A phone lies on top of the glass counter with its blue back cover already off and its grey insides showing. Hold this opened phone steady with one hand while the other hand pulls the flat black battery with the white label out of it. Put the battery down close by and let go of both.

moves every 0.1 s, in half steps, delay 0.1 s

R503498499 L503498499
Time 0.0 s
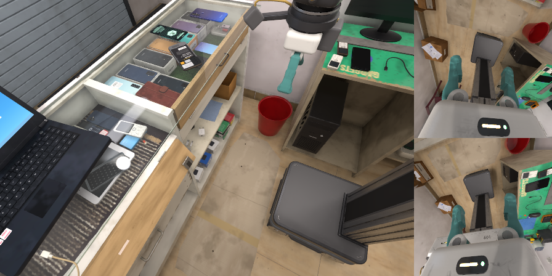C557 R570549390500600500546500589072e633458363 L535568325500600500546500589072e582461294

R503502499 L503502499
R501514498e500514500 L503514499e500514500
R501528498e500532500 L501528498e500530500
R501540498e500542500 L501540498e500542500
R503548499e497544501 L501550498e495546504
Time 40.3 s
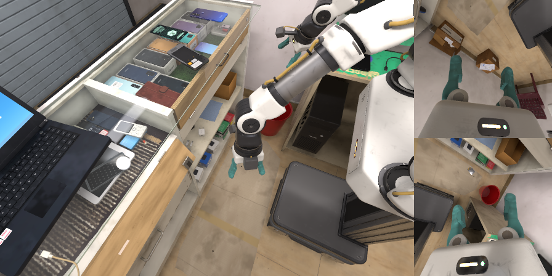C557 R565622412473592528475465590072e625520364 L518637303502596473600500508072e578537322

R503542499e498544499 L501542498e497546501
R501538498e500542500 L500538500e500542500
R501542498e497544501 L502542501e498544499
R500542500e497544501 L503542499e498544499
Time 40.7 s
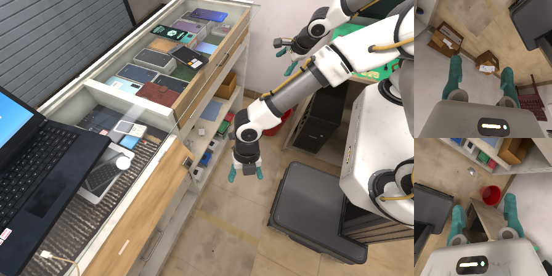C557 R565631412473592528475465590072e625529364 L518646303502596473600500508072e578547322

R502540501e500544500 L501542498e500544500
R503542499e500544500 L501542498e499544502
R502542497e499542502 L501542498e499544502
R501540498e497542501 L501540498e500542500
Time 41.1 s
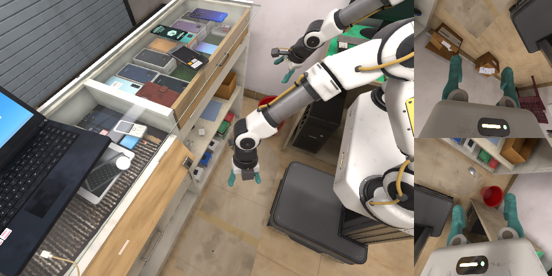C557 R565640412473592528475465590072e625538364 L518655303502596473600500508072e578556322

R500538500e500542500 L500540500e500542500
R501538498e500542500 L502540501e500542500
R501538498e500542500 L503538499e500542500
R503542499e497544501 L501542498e500544500
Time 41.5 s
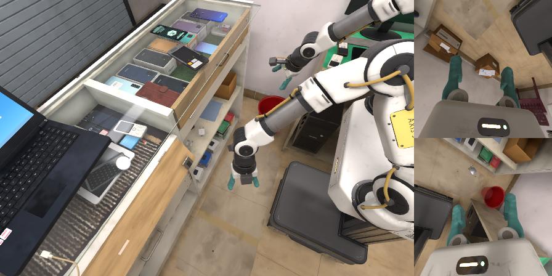C557 R565649412473592528475465590072e625547364 L518664303502596473600500508072e578565322

R503542499e500544500 L501540498e500544500
R501542498e498544499 L501542498e500544500
R501540498e500544500 L503540499e500542500
R500540500e500542500 L500542500e500542500
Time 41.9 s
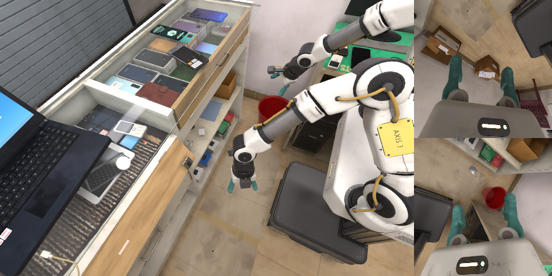C557 R565658412473592528475465590072e625556364 L518673303502596473600500508072e578574322

R503542499e499544502 L500542500e500544500
R501540498e500542500 L501542498e500544500
R501540498e500544500 L503540499e500542500
R500542500e497544501 L503542499e500544500
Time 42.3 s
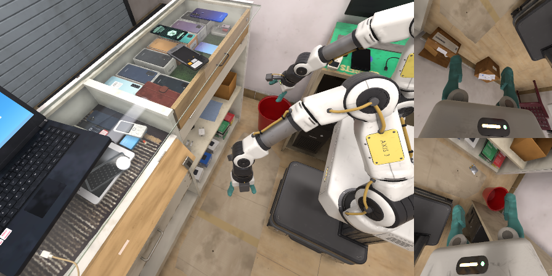C557 R565667412473592528475465590072e625565364 L518682303502596473600500508072e578583322

R502544501e497544501 L500542500e499544502
R503542499e498542499 L500542500e499544502
R501540498e500542500 L501540498e500542500
R501538498e500542500 L501540498e500542500
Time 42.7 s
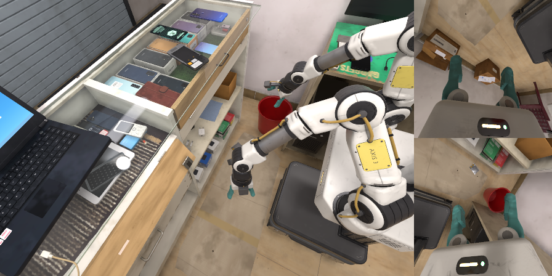C557 R565676412473592528475465590072e625574364 L518691303502596473600500508072e578592322

R501538498e500542500 L500540500e500542500
R501540498e500542500 L502540501e500542500
R500538500e500542500 L503538499e501542498
R502532501e505540499 L501532498e504538498
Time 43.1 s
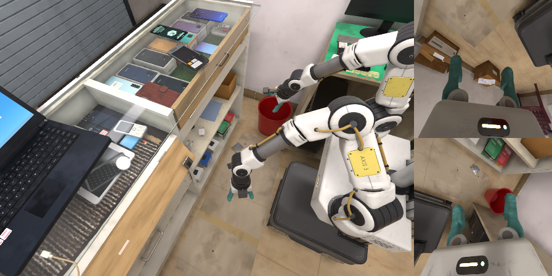C557 R565685412473592528475465590072e625583364 L518700303502596473600500508072e578601322

R501526498e510536499 L500526500e505534496
R501518498e504526500 L500518500e502524497
R501512498e500516500 L501512498e500516500
L501506498e499508502
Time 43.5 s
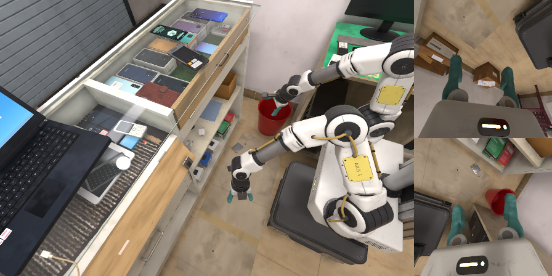C557 R565691412473592528475465590072e626591364 L518706303502596473600500508072e579607322

R503502499 Le499504502
hold
hold
hold
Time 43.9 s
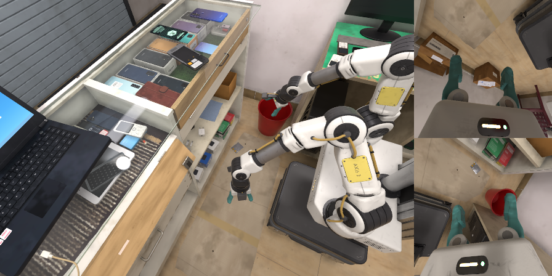C557 R565692412473592528475465590072e627591364 L518706303502596473600500508072e579608322

R500502500 L500502500
R500510500e497510501 L500510500e499512502
R501520498e498522499 L501520498e500522500
R501530498e500532500 L503528499e501530498
R501534498e500538500 L502534501e500536500
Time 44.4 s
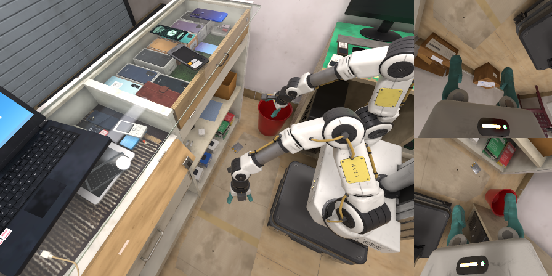C557 R565694412473592528475465590072e626594364 L518709303502596473600500508072e579611322

R502544501e496542500 L500544500e497544501
R500552500e490546501 L501552498e495550504
R500550500e493546500 L501550498e496548502
R501546498e497546501 L500546500e499546502
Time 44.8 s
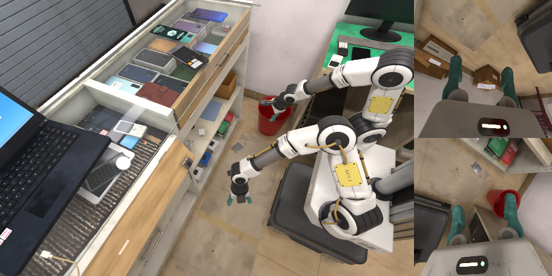C557 R565704412473592528475465590072e625602364 L518718303502596473600500508072e578619322

R501542498e500544500 L500542500e500544500
R501540498e500542500 L502542501e500544500
R501542498e500544500 L503544499e499544502
R500542500e497544501 L501542498e499544502
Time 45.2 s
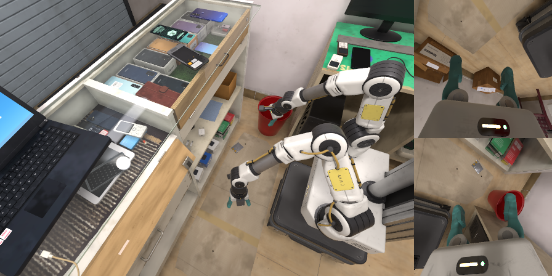C557 R565713412473592528475465590072e625612364 L518728303502596473600500508072e578629322

R502540501e500542500 L500540500e500542500
R503540499e500542500 L500542500e498544499
R501540498e500542500 L501540498e500542500
R500538500e500542500 L501538498e500542500
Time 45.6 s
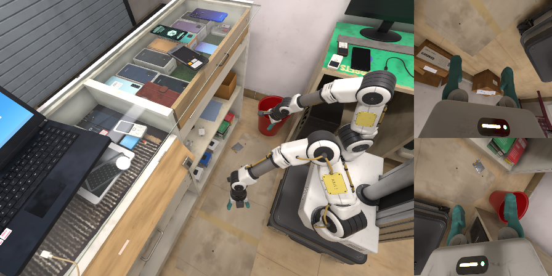C557 R565722412473592528475465590072e625621364 L518737303502596473600500508072e578638322

R500540500e498542499 L500540500e500542500
R501540498e500542500 L500540500e500542500
R501544498e497544501 L500544500e499544502
R500540500e500542500 L502540501e500542500
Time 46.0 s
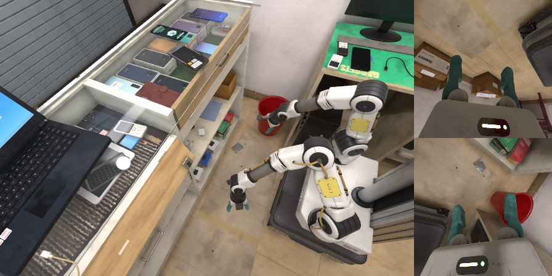C557 R565731412473592528475465590072e625629364 L518746303502596473600500508072e578647322

R500540500e500542500 L500540500e500542500
R500538500e500542500 L501540498e500542500
R503540499e500542500 L501540498e500542500
R501540498e500542500 L500540500e500542500
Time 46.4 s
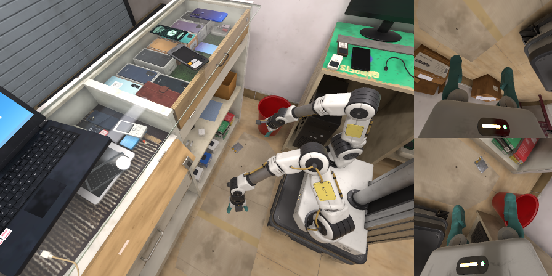C557 R565740412473592528475465590072e625638364 L518755303502596473600500508072e578656322

R501540498e500542500 L500540500e500542500
R500538500e500542500 L500540500e500542500
R500542500e498544499 L503542499e500544500
R500542500e500544500 L500540500e500544500
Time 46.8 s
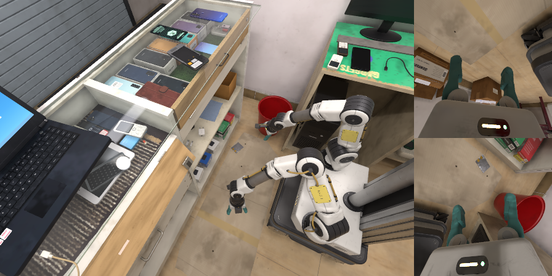C557 R565749412473592528475465590072e625647364 L518764303502596473600500508072e578665322

R501538498e503544499 L500538500e501542498
R503532499e507542500 L500534500e504540498
R500524500e509534501 L501524498e504532498
R500516500e504522500 L501516498e503520499
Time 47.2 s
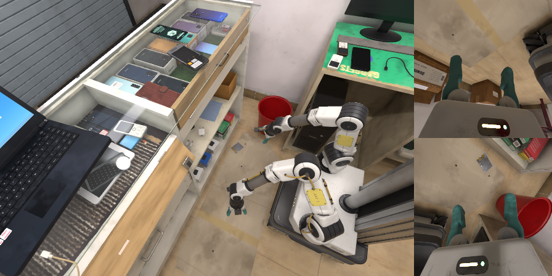C557 R565757412473592528475465590072e626656363 L518772303502596473600500508072e578673322

Le500508500
hold
hold
R494526506496514502468
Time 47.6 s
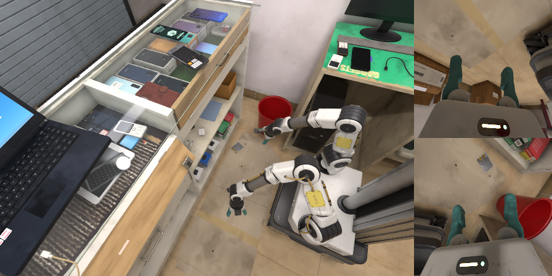C557 R565759412473592528475465590072e627659364 L518774303502596473600500508072e579676322

R488550512493528508500
R486562512490534508500
R486560512490534508500
R485562514490534508500
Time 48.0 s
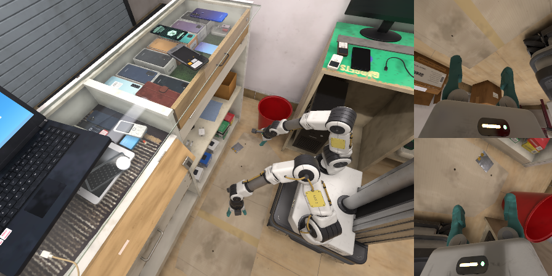C557 R563768414474592529490468594072e617662365 L518774303502596473600500508072e579676322

R485560514491534511500
R486560512491534511500
R486560512492534509500
R485560514490534508500
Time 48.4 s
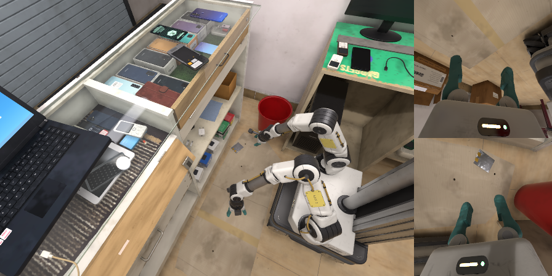C557 R560781417475593529516475595040e605669370 L518774303502596473600500508072e579676322

R485560514490534508500
R486560512489534510500
R484560511491534511500
R486560512491534511500
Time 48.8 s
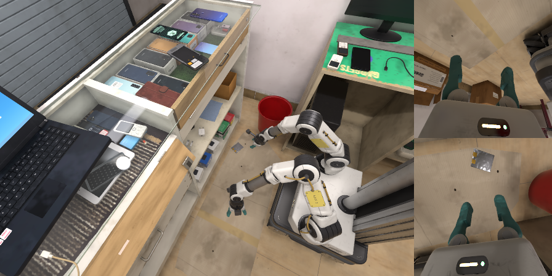C557 R556794420477593528540483590040e596678376 L518774303502596473600500508072e579676322

R486560512490534508500
R485560514490534508500
R483560513490534508500
R484558511492534509500
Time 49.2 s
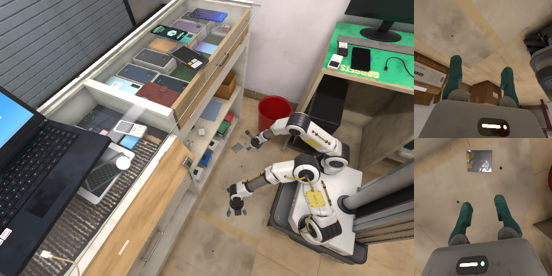C557 R553807423478594527562492578040e590689382 L518774303502596473600500508072e579676322

R486556512492532509500
R491534507494518506500
R496510502498506503500
R500498500
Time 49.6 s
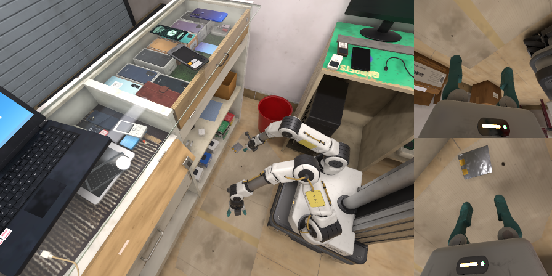C557 R550818425479594526577499563040e586699386 L518774303502596473600500508072e579676322

hold
hold
hold
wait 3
R497498501
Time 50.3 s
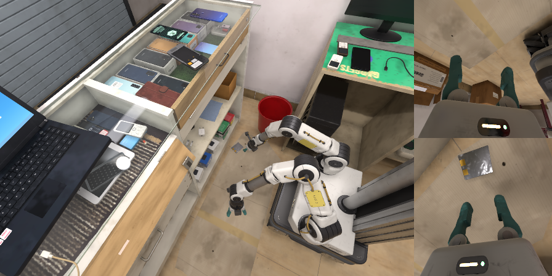C557 R550818425478594527577500563040e586699387 L518774303502596473600500508072e579676322

hold
hold
hold
R479516524508500507496
R454532550515502514500
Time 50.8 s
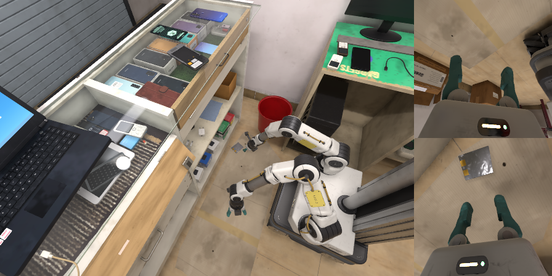C557 R550818425478594527577500563040e586699386 L518774303502596473600500508072e579676322

R444542560519502516500
R443540561520502517500
R443540561520500517500
R444538560520500517500
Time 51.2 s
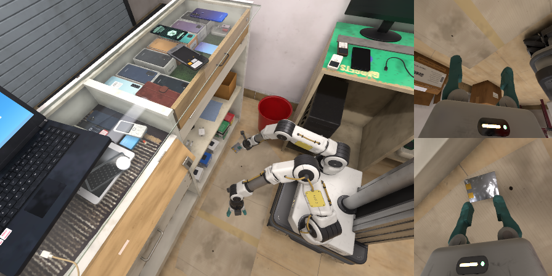C557 R540826437470588538578500562036e583713390 L518774303502596473600500508072e579676322

R450538554517500515500
R459536546512502512500
R469534537508500507500
R478532526
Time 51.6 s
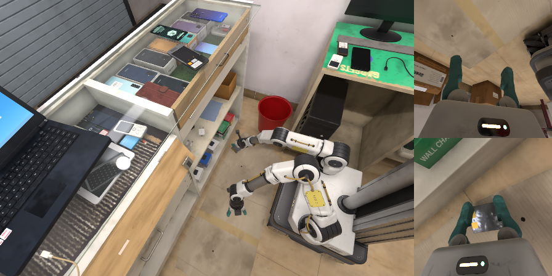C557 R530834448463580547579500562036e582730390 L518774303502596473600500508072e579676322

R486518512
hold
hold
hold
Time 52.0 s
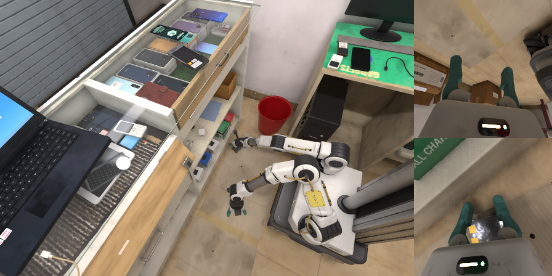C557 R526839452462579548578500562036e583741388 L518774303502596473600500508072e579676322

R500500500
R500504500
R500506500
R500506500
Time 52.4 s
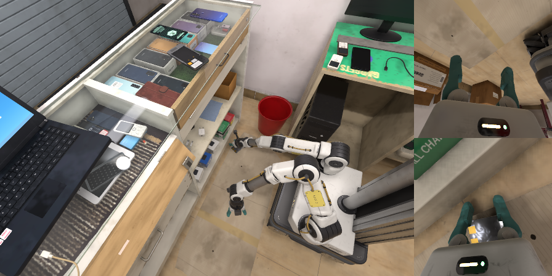C557 R526840452462579548578500562036e583741388 L518774303502596473600500508072e579676322

R501506498
R501508498
R501498498
hold
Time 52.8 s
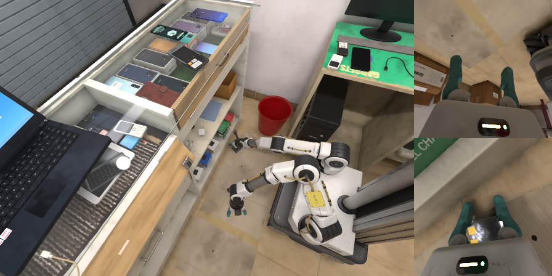C557 R526840452462578549578499562036e584743387 L518774303502596473600500508072e579676322

hold
R500498500
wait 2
R511498490
R518498481500502500500
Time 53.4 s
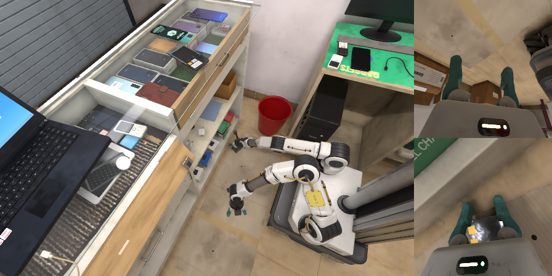C557 R526840452462579549578499562036e583742388 L518774303502596473600500508072e579676322

R524500479496514500500
R525502485492524498500
R527502486493530496500
R524502484493532496500
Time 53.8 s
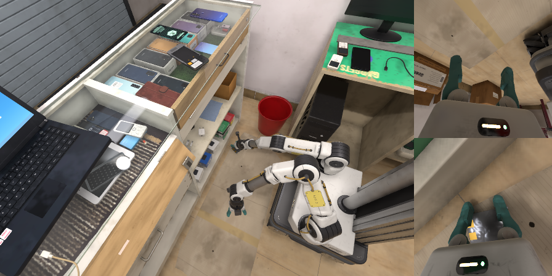C557 R530840448466580550583501555036e581739385 L518774303502596473600500508072e579676322

R522500483495532497500
R520500482494532499500
R519500483494532499500
R518500481494534499500
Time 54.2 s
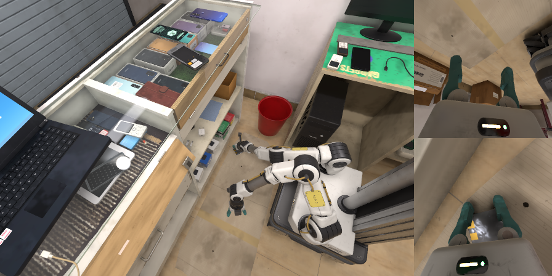C557 R535840445479582553593501536036e579745370 L518774303502596473600500508072e579676322

R517500480495534497500
R517500480494532499500
R515500479494532499500
R513500478494532499500
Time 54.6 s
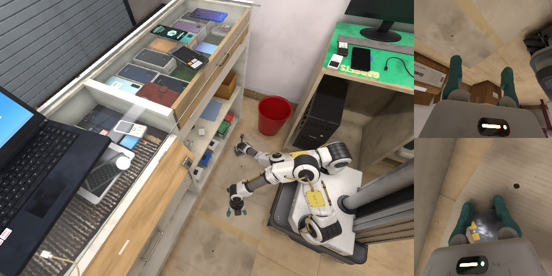C557 R538840442493585553599501513036e580750363 L518774303502596473600500508072e579676322

R513500478494532499500
R512500477493532500500
R509500477493530500500
R508496479493526500536
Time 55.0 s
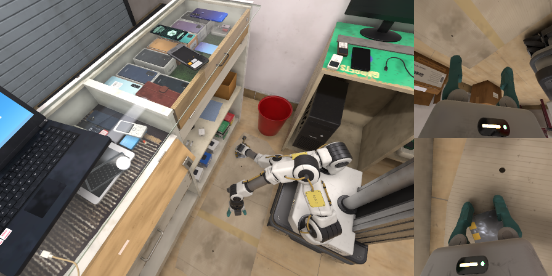C557 R541840437505587549600500490036e580751361 L518774303502596473600500508072e579676322

R505478487496504502500
R502462497499480502500e486464469
R503466499500468500500e488462472
R504482498500464500500
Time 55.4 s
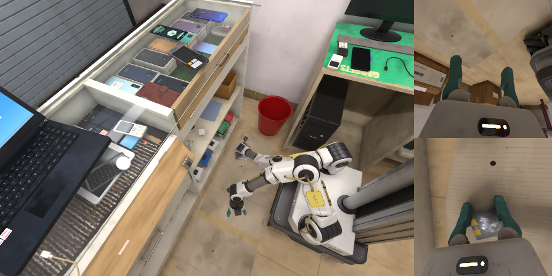C557 R542837434506589546599501486046e578747358 L518774303502596473600500508072e579676322

R503492495500464500500
R502496492500464500500
R503496490500464500500
R504496489500464500500
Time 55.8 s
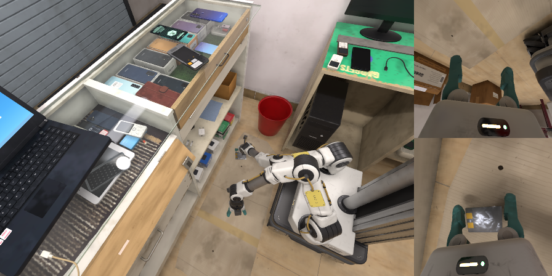C557 R542834433494589546599501512072e576739357 L518774303502596473600500508072e579676322

R508500491500464500500
R512504491499466497500
R510500487499466497500
R500490488500466500500e551434661
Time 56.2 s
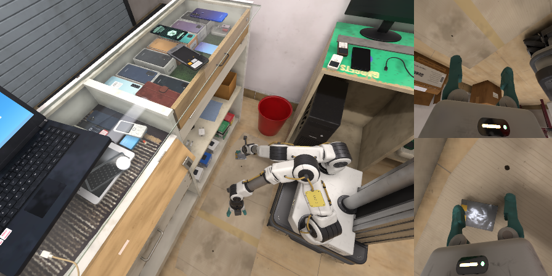C557 R544835431483589543593500537072e575725369 L518774303502596473600500508072e579676322

R488484493502464504500
R499494490499464502500
R503498488497464501500
R505500487499462502500
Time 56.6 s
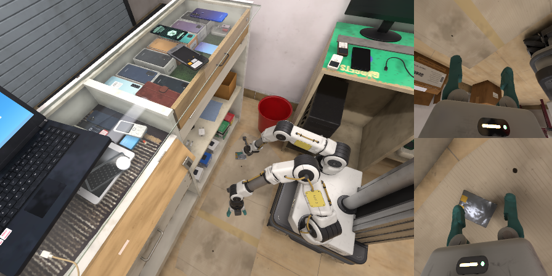C557 R544833429473588538581500558072e585715394 L518774303502596473600500508072e579676322

R505500487500462500500
R505498487500464500500
R505498487499464502500
R505498487499464502500
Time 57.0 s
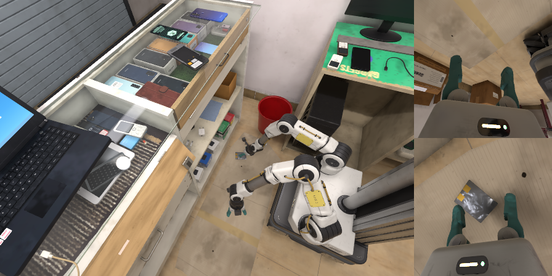C557 R545833426463588530563500578072e591714403 L518774303502596473600500508072e579676322

R506498490500464500500
R507498488498464499500
R505498487498464499500
R505498487500464500500
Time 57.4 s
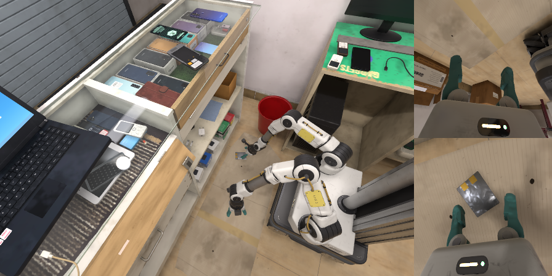C557 R546833424457588519541500591072e598715410 L518774303502596473600500508072e579676322

R505498491500476500500
R502498497499488502500
hold
R500498500
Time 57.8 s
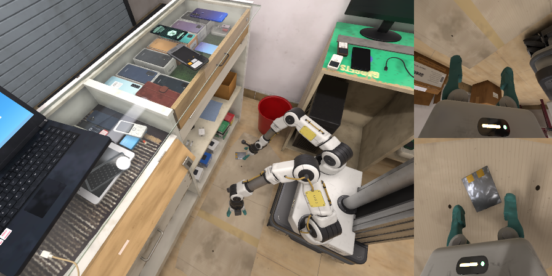C557 R546833422454588511523500597072e603716413 L518774303502596473600500508072e579676322

hold
hold
R479510504500486500500
R459522506500472500500
R460528504500474500500
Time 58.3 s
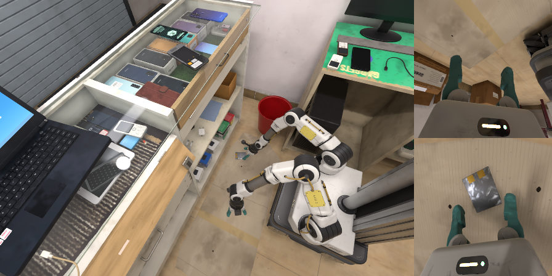C557 R545834422453588509520501598072e603717414 L518774303502596473600500508072e579676322

R473522503500484500500
R486512501500492500500
hold
hold
